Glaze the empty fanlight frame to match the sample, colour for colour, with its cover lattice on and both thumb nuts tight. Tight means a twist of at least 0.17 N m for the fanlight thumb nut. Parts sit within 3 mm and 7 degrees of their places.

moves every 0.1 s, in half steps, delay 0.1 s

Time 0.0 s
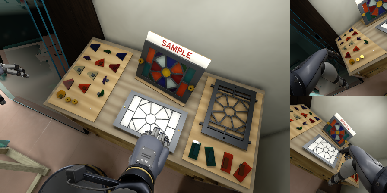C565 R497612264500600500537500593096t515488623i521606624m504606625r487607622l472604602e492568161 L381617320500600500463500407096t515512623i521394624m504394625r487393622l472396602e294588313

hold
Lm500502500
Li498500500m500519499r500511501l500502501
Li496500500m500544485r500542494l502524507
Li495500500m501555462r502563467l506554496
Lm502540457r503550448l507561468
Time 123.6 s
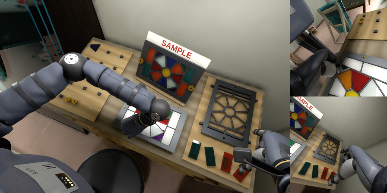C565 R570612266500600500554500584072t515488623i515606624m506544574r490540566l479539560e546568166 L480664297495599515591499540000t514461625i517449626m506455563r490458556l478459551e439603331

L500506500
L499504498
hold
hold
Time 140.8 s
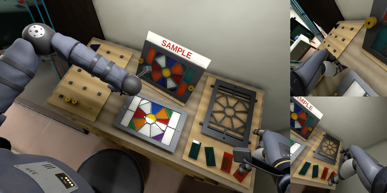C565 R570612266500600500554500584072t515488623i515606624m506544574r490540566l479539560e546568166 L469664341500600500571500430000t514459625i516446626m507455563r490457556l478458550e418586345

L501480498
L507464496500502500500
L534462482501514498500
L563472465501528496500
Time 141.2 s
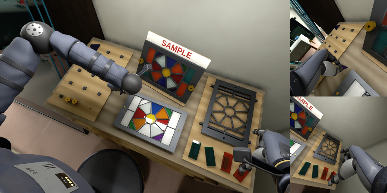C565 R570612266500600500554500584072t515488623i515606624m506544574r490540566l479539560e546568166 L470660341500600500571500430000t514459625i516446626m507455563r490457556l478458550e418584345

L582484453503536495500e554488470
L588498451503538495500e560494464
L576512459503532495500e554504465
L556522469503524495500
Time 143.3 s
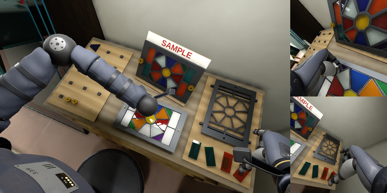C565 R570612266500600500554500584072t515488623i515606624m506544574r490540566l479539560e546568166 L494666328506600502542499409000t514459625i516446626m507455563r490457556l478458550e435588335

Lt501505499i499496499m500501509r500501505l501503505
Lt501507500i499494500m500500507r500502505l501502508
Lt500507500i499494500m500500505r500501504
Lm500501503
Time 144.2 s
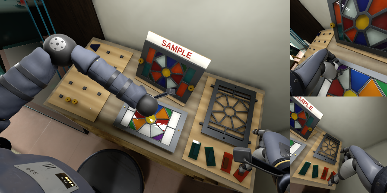C565 R570612266500600500554500584072t515488623i515606624m506544574r490540566l479539560e546568166 L494666328506600502542499409004t515467624i516439625m507456574r490459564l479461559e435588335

L487476514500504500500r500501501
L471474536501510502500r500501501
L448482563501518502500e431470541
L430490587501524502500e408464548
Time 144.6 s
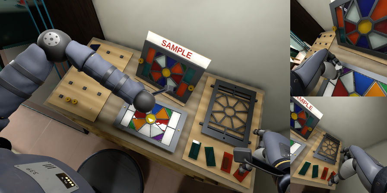C565 R570612266500600500554500584072t515488623i515606624m506544574r490540566l479539560e546568166 L491661331506600502538500408003t515466624i516440625m507456575r490460566l479461559e431585338

L419494601501526502500e387472549
L416496604501528502500e381476541
L416498604501530502500e376482532
L415498602501530504500e373486522
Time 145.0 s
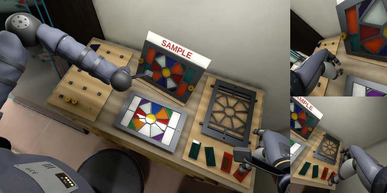C565 R570612266500600500554500584072t515488623i515606624m506544574r490540566l479539560e546568166 L475660352505600501520500402003t515466624i516440625m507456575r490460566l479461559e408578348

L416498604501528502500e381492512
L416500604501528502500e382498503
L416500604501528502500e380520497
L414500604501528502500
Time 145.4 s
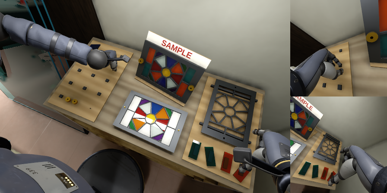C565 R570612266500600500554500584072t515488623i515606624m506544574r490540566l479539560e546568166 L456660374503600500498501400003t515466624i516440625m507456575r490460566l479461559e381576350

L414500604501528502500
L417500601501528502500e418526482
L420502598501528502500
L428504590502524501500
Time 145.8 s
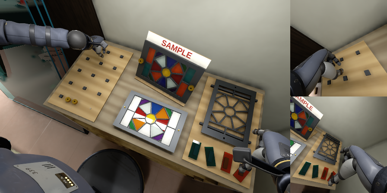C565 R569612266500600500554500584072t515488623i515606624m506544574r490540566l479539560e546568166 L438660396501600500477500403003t515466624i516440625m507456575r490460566l479461559e360582347

L441506576502520501500
L457512554501516502500
L475520530500510500500
L489520514
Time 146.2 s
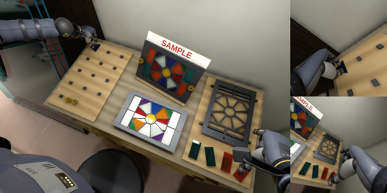C565 R569612266500600500554500584072t515488623i515606624m506544574r490540566l479539560e546568166 L424661412500600500462500407003t515466624i516440625m507456575r490460566l479461559e354585346

hold
L500502500
hold
hold
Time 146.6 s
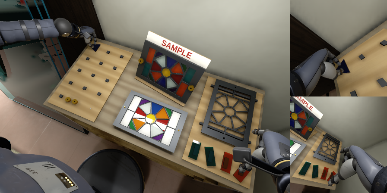C565 R570612266500600500554500584072t515488623i515606624m506544574r490540566l479539560e546568166 L423664414500600500461500408003t515466624i516440625m507456575r490460566l479461559e354587346

L500504500t500509500i499491500
L502506499t500518500i499483500
L502508499t500519500i499481500
L502508499
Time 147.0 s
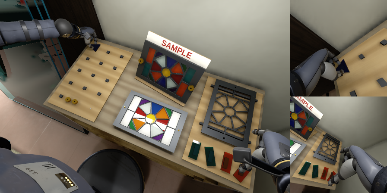C565 R570612266500600500554500584072t515488623i515606624m506544574r490540566l479539560e546568166 L423665414500600500461500408015t515474624i515431626m507456575r490460566l479461559e354587346

L500510500
L501512502
L500512500
L500510500
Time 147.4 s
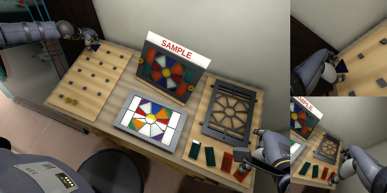C565 R570612266500600500554500584072t515488623i515606624m506544574r490540566l479539560e546568166 L423667414500600500461500408034t515487624i515419625m507456575r490460566l479461559e355588346

hold
hold
hold
Lt500494500i500505500
hold
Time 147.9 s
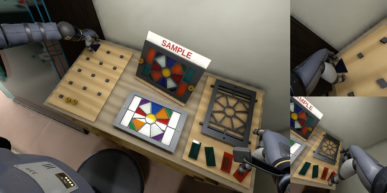C565 R570612266500600500554500584072t515488623i515606624m506544574r490540566l479539560e546568166 L423668414500600500461500408034t515487624i515419625m507456575r490460566l479461559e355588346

Li500505500
Lt500496500i500505500
Li500506500
Lt500496500i500502500
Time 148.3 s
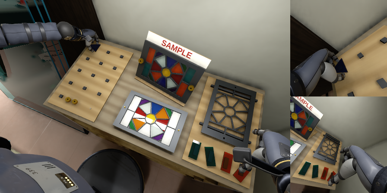C565 R570612266500600500554500584072t515488623i515606624m506544574r490540566l479539560e546568166 L423668414500600500461500408026t515481624i515425626m507456575r490460566l479461559e355588346

Lt500497499i501504499m500500499
Lt500494499i501506499m500500497r500500497l500500498
hold
L500496500t501493499i501507499m500500497r500500497l501500497
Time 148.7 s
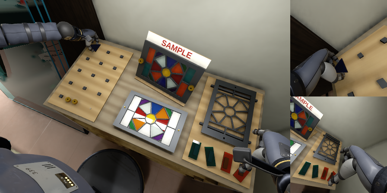C565 R570612266500600500554500584072t515488623i515606624m506544574r490540566l479539560e546568166 L423668414500600500461500408024t515481624i515427625m507456573r490460564l479461558e355588346

L500494500m500500497r500500497
L500492500m500500497r500500497l501499498
L499486498i500507499m500500497r500500497l500500498e500490500
L499478498m500500497l500500498e498486499
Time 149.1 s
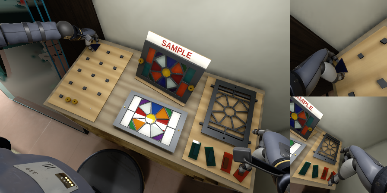C565 R570612266500600500554500584072t515488623i515606624m506544574r490540566l479539560e546568166 L423667414500600500461500408023t515480624i515427625m507456569r490460561l479460555e355588346

L500480500
L500490500t500493499i501507499m500500497r500499498l500499498
hold
hold
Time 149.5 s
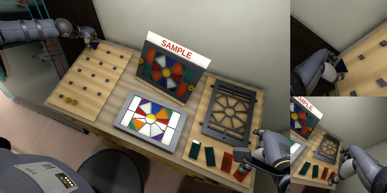C565 R570612266500600500554500584072t515488623i515606624m506544574r490540566l479539560e546568166 L423664414500600500461500408023t515480624i515427625m507456566r490460559l479460553e354586346

L511496486m500499499r499499499l500499499
L525492470
L542494450501500502500
L556496436
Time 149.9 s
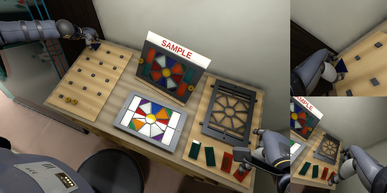C565 R569612266500600500554500584072t515488623i515606624m506544574r490540566l479539560e546568166 L427663410500600500461500408024t515480624i515427625m507455564r490459557l478459552e354586346

L568498420502500501500e530492510
L574500412e534490511
L575500414e543492512
L568502420
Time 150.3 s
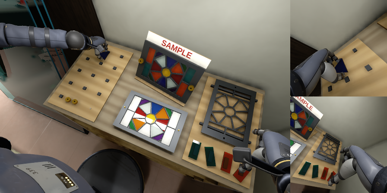C565 R570612266500600500554500584072t515488623i515606624m506544574r490540566l479539560e546568166 L442663393499600502461501408024t515480624i515427625m507455564r490458557l478459552e359584347

L557506431
L545510445501500502500
L528520467
L513524486
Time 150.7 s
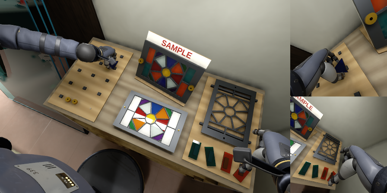C565 R570612266500600500554500584072t515488623i515606624m506544574r490540566l479539560e546568166 L453664379499600502461501408024t515480624i515427625m507455564r490458557l478459552e369585350

L503520495
L500510500
L500504500
L500502500
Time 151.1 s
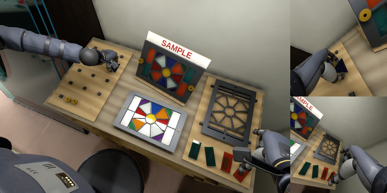C565 R570612266500600500554500584072t515488623i515606624m506544574r490540566l479539560e546568166 L454668379498600502461501408024t515480624i515427625m507455564r490458557l478459552e371587351

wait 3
Lt500496500i500504500
Lt501500500i500501500
Lt500502500i500499500
Lt500503500i500497500
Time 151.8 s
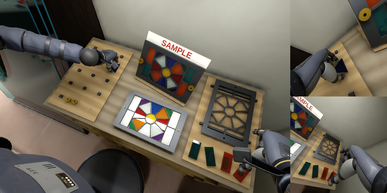C565 R570612266500600500554500584072t515488623i515606624m506544574r490540566l479539560e546568166 L454668378498600502461501408025t515481624i515427626m507455564r490458557l478459552e371587351

Lt499503500i500496500
Lt500504500i500496500
Lt500502500i500496500m500501504r500500503l500500502
Lm500500506r500501504l501502505
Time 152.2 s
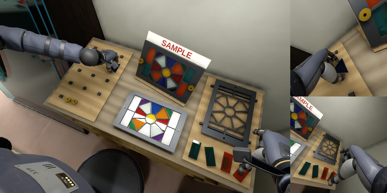C565 R570612266500600500554500584072t515488623i515606624m506544574r490540566l479539560e546568166 L454668378498600502461501408030t515484624i515423626m507455564r490458557l478459552e371587351

Lm500500506
Lt500501500m499500506r501502504l500500503
L500498500l500500502
L500494500r500500502l500501502
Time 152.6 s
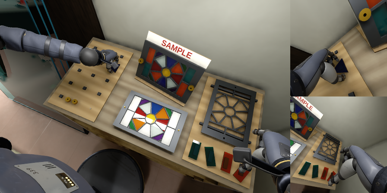C565 R570612266500600500554500584072t515488623i515606624m506544574r490540566l479539560e546568166 L454668378498600502461501408032t515486624i515420626m506456571r490460562l479460557e371587351

L500484500m500500501r500500502l500501502
L499474498e493480498
L499474498r500500502
L500486500r500499501
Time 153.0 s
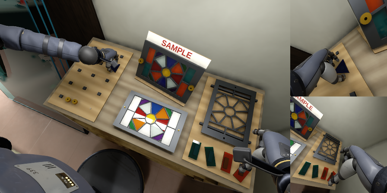C565 R570612266500600500554500584072t515488623i515606624m506544574r490540566l479539560e546568166 L454665378499600502461501408033t515486624i515420626m506456574r490461565l478461559e370585350

hold
hold
hold
L500494500500510500500t500501500
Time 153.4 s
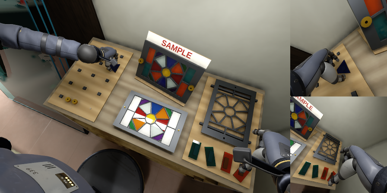C565 R570612266500600500554500584072t515488623i515606624m506544574r490540566l479539560e546568166 L454663378499600502461501408033t515486624i515420626m506456574r490460566l478461559e370584350

L500490500500522500500
L498492499500538500500
L498496499498552501500
L496500499498562501500e472484491
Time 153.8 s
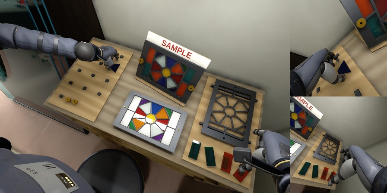C565 R570612266500600500554500584072t515488623i515606624m506544574r490540566l479539560e546568166 L454662378498600502447501415034t515487624i515420626m506456574r490460566l478461559e367583350

L496500499498568499500
L498498501498564499500
L500498500498558501500
L498500501500554500500e487524500
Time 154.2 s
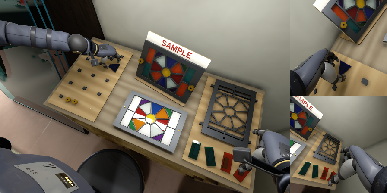C565 R570612266500600500554500584072t515488623i515606624m506544574r490540566l479539560e546568166 L454662378499600501414499449034t515487624i515420626m506456574r490460566l478461559e362580348

L498500501499554498500e486552502
L496502501498556501500e488562501
L498500501500558500500
L498502499499562498500
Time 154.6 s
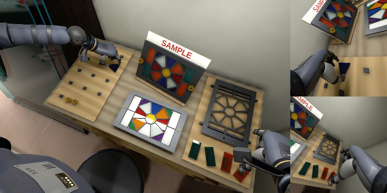C565 R569612266500600500554500584072t515488623i515606624m506544574r490540566l479539560e546568166 L454662378499600501401499487034t515487624i515420626m506456574r490460566l478461559e360589348

L499502498499558498500
L499502498499548498500
L500504500500536500500
L500508500500524500500e520504505
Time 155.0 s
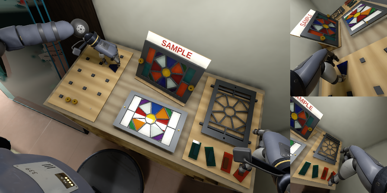C565 R570612266500600500554500584072t515488623i515606624m506544574r490540566l479539560e546568166 L453662378500600500404500528034t515487624i515420626m506456574r490460566l478461559e364596349

L500508500500512500500
hold
hold
hold
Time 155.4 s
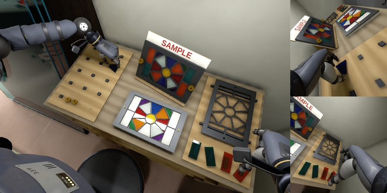C565 R570612266500600500554500584072t515488623i515606624m506544574r490540566l479539560e546568166 L453664378501600500408500538034t515487624i515420626m506456574r490460566l478461559e367597350

hold
L499508498
L499514498
L500514500
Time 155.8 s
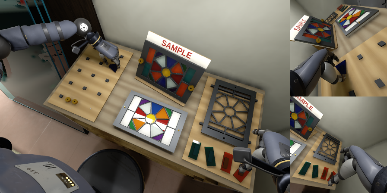C565 R570612266500600500554500584072t515488623i515606624m506544574r490540566l479539560e546568166 L453665378500600500408500538034t515487624i515420626m506456574r490460566l478461559e367597350

L501510502
L500506500
hold
hold
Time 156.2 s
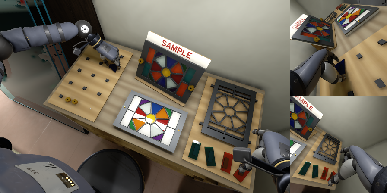C565 R570612266500600500554500584072t515488623i515606624m506544574r490540566l479539560e546568166 L453667378500600500408500538034t515487624i515420626m506456574r490460566l478461559e368598350

Lt500496500i500505500
Lt500495500
Lt500495500i500505500
Lt500496500i500506500
Lt500501500i500506500
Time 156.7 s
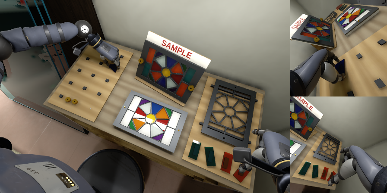C565 R570612266500600500554500584072t515488623i515606624m506544574r490540566l479539560e546568166 L453667378500600500408500538028t515483624i515424626m506456574r490460566l478461559e367598350

Lt500497500i501504499
Lt500491499i501509498m500500498r500500498l501500499
Lt501489499i501510498m500500497r500500497l501500497
Lt501490498i501509498m500500497
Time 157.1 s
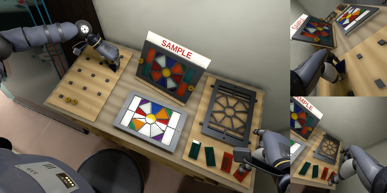C565 R570612266500600500554500584072t515488623i515606624m506544574r490540566l479539560e546568166 L453666378500600500408500538023t515481624i515429625m506456573r490460565l478461559e367598350

Lt501491498i501509498m500500497r500500497l500500497
L500500500t501489498i501510498m500500497r500500497
L500498500i501511498m500500497l501499498
Lm500500497r499500497l501499498
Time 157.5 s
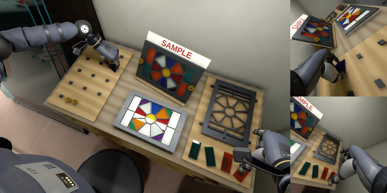C565 R570612266500600500554500584072t515488623i515606624m506544574r490540566l479539560e546568166 L453666378500600500408500538020t515479624i515430625m506456569r491460561l479461555e367598350

L500496500
L500494500m500500497r500499497l500500498
L500488500
L500482500m500499497r500499498l500499498
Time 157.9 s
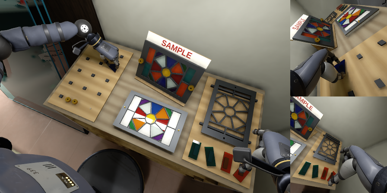C565 R570612266500600500554500584072t515488623i515606624m506544574r490540566l479539560e546568166 L453665378500600500408500538020t515479624i515431625m506456565r490460558l479460553e367598350

L500476500
L500474500
L500482500r499499499l500499499
hold
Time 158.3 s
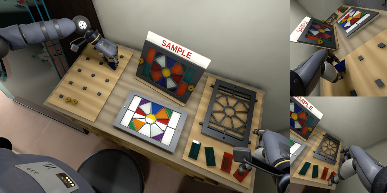C565 R570612266500600500554500584072t515488623i515606624m506544574r490540566l479539560e546568166 L453661378500600500408500538021t515479624i515431625m506455563r490459557l479459551e367596350

hold
hold
L505488488500508500500
L514478471500516500500
L529478442501532502500e524486505
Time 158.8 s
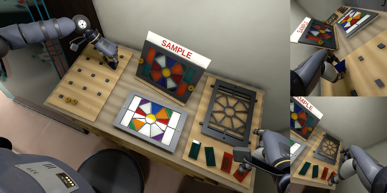C565 R570612266500600500554500584072t515488623i515606624m506544574r490540566l479539560e546568166 L453660377500600500408500540021t515479624i515431625m506455563r490458556l478458551e367596350

L543488412501546502500e540490507
L552494393501556502500e552496508
L558498385498562501500e569502507
L560498383498564501500
